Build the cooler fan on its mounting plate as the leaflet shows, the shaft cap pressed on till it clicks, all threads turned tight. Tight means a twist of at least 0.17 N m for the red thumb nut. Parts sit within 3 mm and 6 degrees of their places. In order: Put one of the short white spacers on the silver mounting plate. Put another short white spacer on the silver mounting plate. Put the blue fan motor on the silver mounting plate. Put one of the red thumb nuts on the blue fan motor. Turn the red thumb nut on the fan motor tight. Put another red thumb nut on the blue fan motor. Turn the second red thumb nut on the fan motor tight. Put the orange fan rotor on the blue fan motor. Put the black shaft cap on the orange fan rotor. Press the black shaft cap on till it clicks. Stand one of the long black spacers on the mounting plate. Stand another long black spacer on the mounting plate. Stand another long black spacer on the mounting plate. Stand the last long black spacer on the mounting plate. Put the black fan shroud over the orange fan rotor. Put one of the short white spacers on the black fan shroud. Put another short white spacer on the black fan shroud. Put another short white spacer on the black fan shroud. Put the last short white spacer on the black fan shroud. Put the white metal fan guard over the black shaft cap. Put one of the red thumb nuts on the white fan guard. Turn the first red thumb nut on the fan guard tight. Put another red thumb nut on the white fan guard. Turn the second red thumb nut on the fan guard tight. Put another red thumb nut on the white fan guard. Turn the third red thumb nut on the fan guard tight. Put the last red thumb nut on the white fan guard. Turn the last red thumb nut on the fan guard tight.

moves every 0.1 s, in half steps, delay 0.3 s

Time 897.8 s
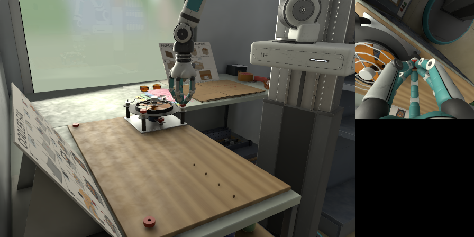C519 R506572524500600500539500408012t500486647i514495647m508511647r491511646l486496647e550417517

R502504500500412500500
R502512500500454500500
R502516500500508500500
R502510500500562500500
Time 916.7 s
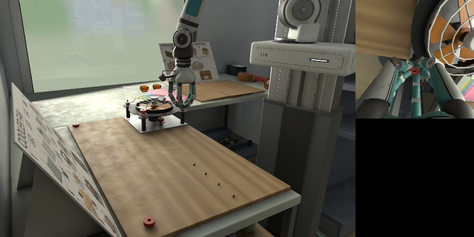C519 R506576524500600500527500596018t500484646i514492645m511513646r494516647l483497646e547420518

Rt500499500r499500500
Ri501501500r499500500l499499500
Rt500499500m499500500
Ri501501499m499501499r498500499l499498499
Rt500497499i503500499m501503499r497501499l497498499
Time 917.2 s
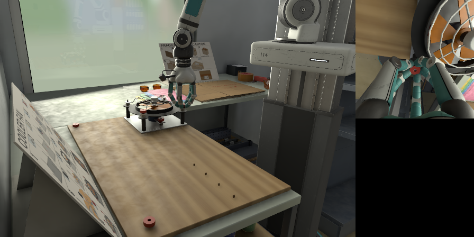C519 R506576524500600500527500596022t500482646i515491646m513514647r494519647l482498646e547420518

Rt500497500i503499499r496501499
Rt500498500l499499501
Ri501500500m499500500r499501500
R502498500500478502500t500499500i501501501m499500500r498500500l500499500
R502498500500444500500i502502501l500498500
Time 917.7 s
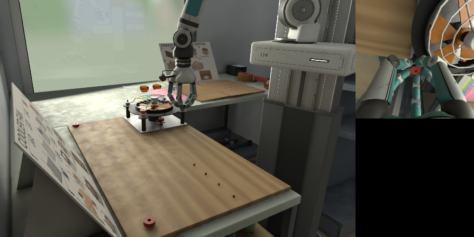C519 R506576523500600500527500596027t500479646i518491645m514517646r490520646l479496645e547420518

R502498500500422500500i502502501m500501500r497499500
R500500500498416500500m500501501r498499501
R502500500498438500500
R502498500500470500500i501500501
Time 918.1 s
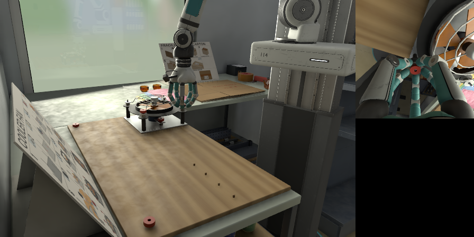C519 R506576523500600500493500600028t500478646i520492646m513517646r488519646l479494646e547420518

hold
Rt500499501r500499500
Rt500503501i497502500m499497501r502496500l503500501
Rt500506501i495502500m498496501r503495500l504501501
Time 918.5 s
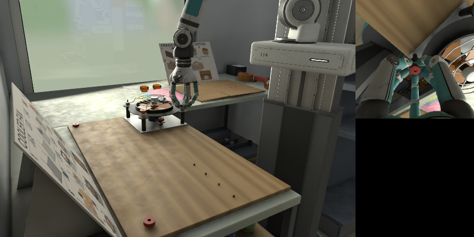C519 R506576524500600500465500594028t500478646i521493647m512518646r487519647l479494646e547420518

Ri495502500m498495500r503495500l504501500
Rt500506499i495502499m497494499r501499499l506502499
Rt500502499i498501499m499496498r502497498l503501499
Rt500508495i489504494m493488493r508489493l512504494
